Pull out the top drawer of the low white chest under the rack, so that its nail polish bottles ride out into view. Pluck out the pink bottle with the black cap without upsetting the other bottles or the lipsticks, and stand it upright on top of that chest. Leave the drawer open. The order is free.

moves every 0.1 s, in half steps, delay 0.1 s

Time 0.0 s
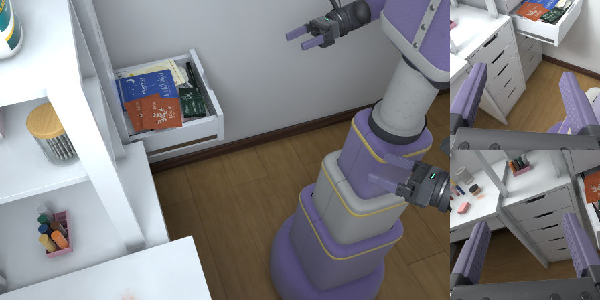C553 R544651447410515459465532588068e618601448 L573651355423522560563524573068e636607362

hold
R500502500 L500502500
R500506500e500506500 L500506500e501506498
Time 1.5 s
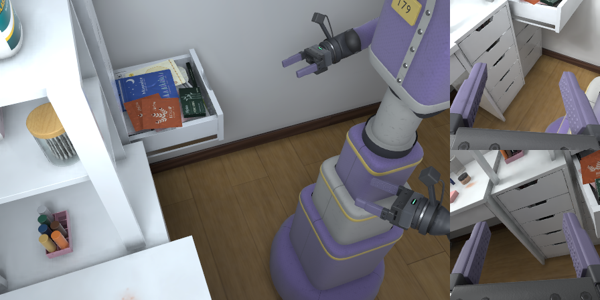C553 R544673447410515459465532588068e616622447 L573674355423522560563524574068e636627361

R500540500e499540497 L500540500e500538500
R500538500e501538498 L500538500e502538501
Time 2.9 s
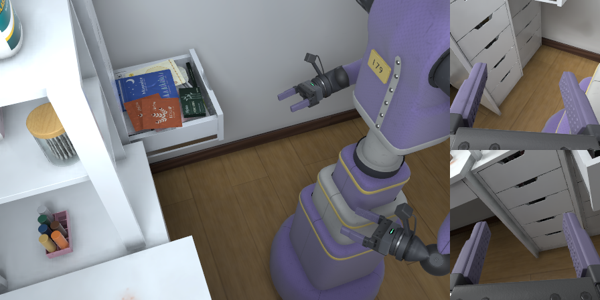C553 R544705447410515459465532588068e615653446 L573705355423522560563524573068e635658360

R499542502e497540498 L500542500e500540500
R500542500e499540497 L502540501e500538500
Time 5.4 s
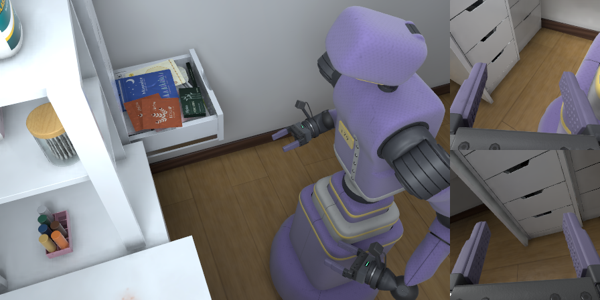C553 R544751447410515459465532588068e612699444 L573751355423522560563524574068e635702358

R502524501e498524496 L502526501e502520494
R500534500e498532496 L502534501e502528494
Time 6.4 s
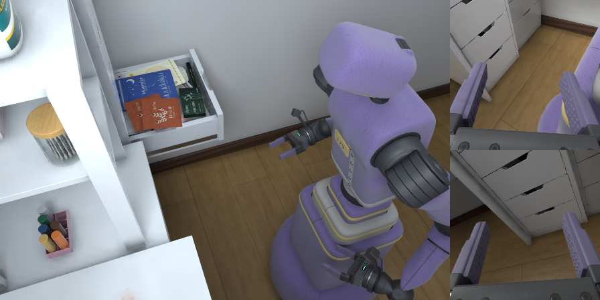C553 R540756440409517461470541586068e613705439 L573758355423522560563524574068e635708356

R448478431469512482500
R443476430469512482500
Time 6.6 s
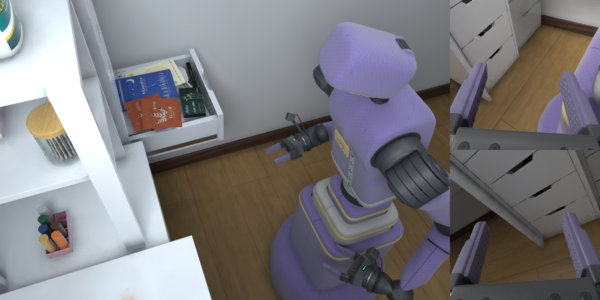C553 R535755435409518463476550583068e613705438 L573758355423522560563524574068e635708356

R440476431469514482500
R436476433469514482500
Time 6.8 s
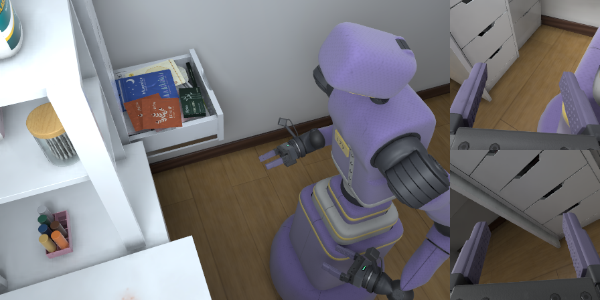C553 R527751425409521465486563576068e612706435 L573758355423522560563524574068e635709356

R433476435469512482500
R429476438469512482500 L502500501
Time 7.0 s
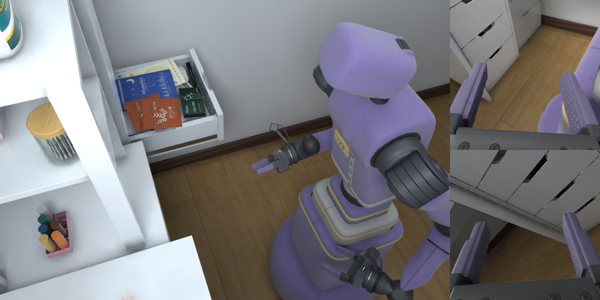C553 R522750419408523467493570571068e611707436 L573758355423522560563524574068e635709356

R425476440469512482500
R424478441469512482500
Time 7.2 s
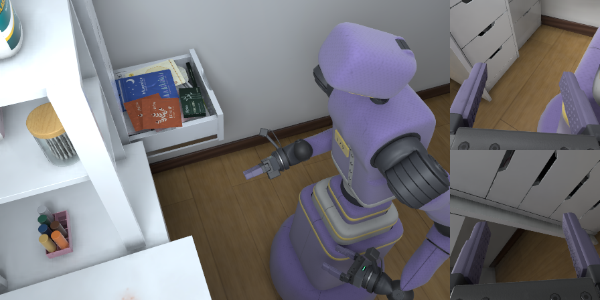C553 R512746410409526469503580560068e602713442 L573758355423522560563524574068e635709356

R420478444469512482500
R416478446469512482500e400538491
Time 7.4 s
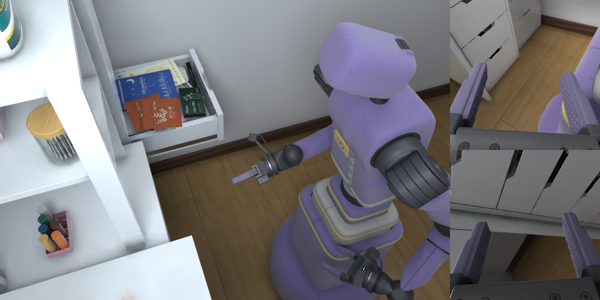C553 R505745405409528470509585552068e597716443 L573758355423522560563524574068e635709356

R414478449470512480500e401530472
R414476449470510480500
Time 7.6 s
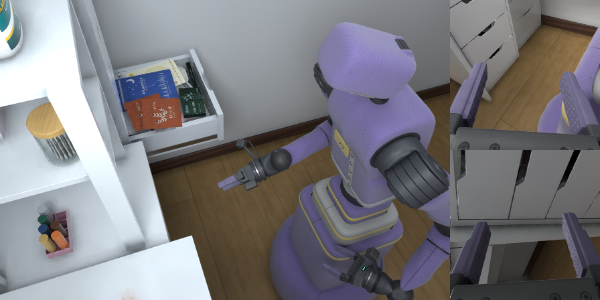C553 R495742399409531471518589541068e586720442 L573758355423522560563524574068e635708356

R414478452471510483500
R419480460474510485500
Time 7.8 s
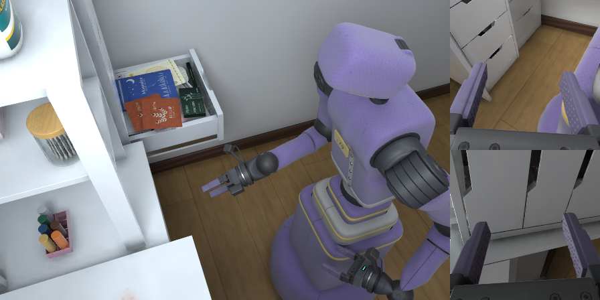C553 R483740392411535471528592527068e570723435 L573758355423522560563524574068e635708356

R436482469480508487500
R457486478487506491500
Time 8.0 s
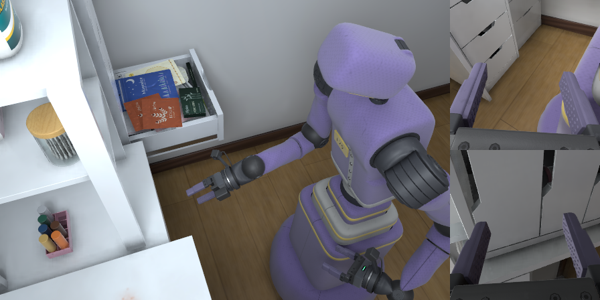C553 R476738389412537471532593519068e566723433 L573758355423522560563524574068e635708356

R478492490492502494500
R494498498497500498500
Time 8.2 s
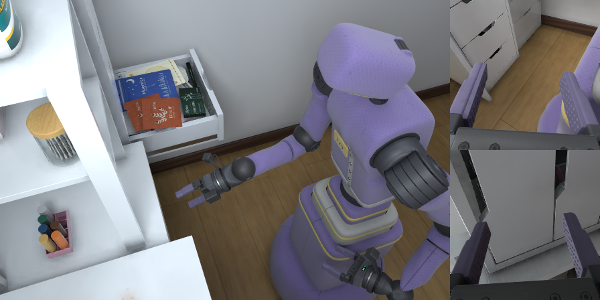C553 R471737386412539471536592514068e560722429 L573758355423522560563524574068e635708356

hold
hold
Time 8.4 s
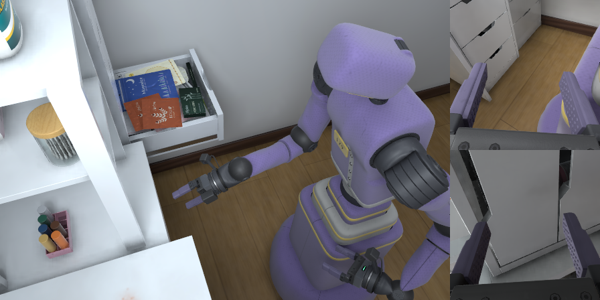C553 R470737386413539471537592512068e559722429 L573758355423522560563524574068e635708356

R502498501
hold
R491498506
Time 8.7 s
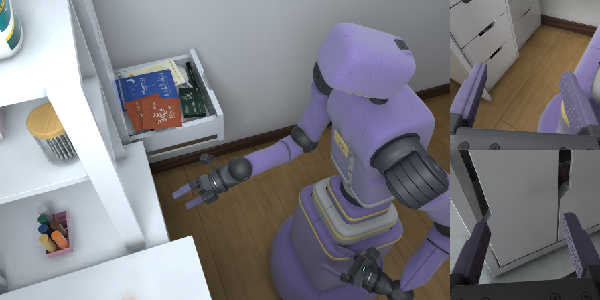C553 R470737386413539471537592512068e559722429 L573758355423522560563524574068e635708356

R474500514
R462500518
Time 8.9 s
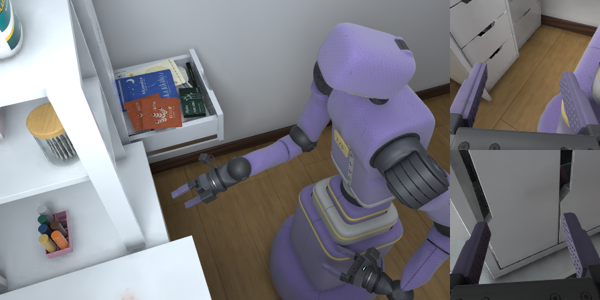C553 R467737387413539471537592512068e557721430 L573758355423522560563524574068e635708356

R458502515
R460502509
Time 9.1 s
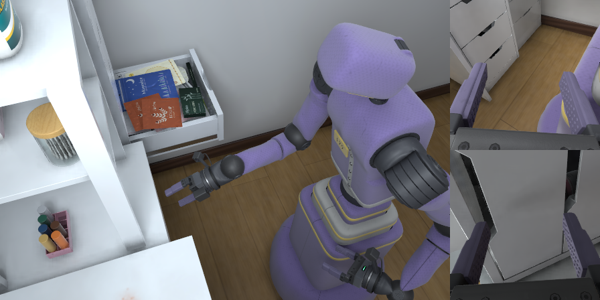C553 R464737388413539471537592512068e555721430 L573758355423522560563524574068e635708356

R468502500
R476504496
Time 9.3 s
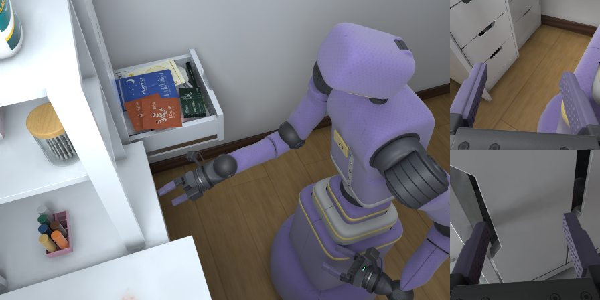C553 R459737389413539471537592512068e550719431 L573758355423522560563524574068e635708356

R480510494501498498500
R482512495503498495500
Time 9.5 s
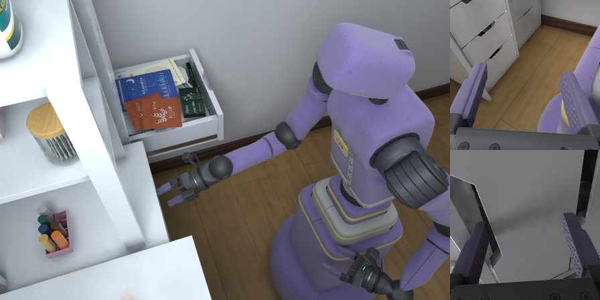C553 R456739387413540470537592513068e546718429 L573758355423522560563524574068e635708356

R483512496505500489500
R486512496505502482500
